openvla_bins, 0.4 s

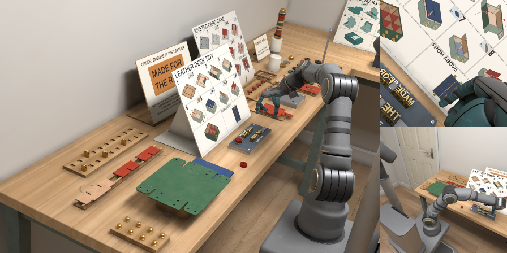R 277 -49 1905, -12 88 46, -87 -32 38, 39, tips 13 8 106, 16 73 107, 3 46 93. Base. Camera 887, 12 -88 -46

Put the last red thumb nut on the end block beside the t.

128 128 128 128 128 128 191 128 122 127 127 134 126 129 124 116 128 128 128
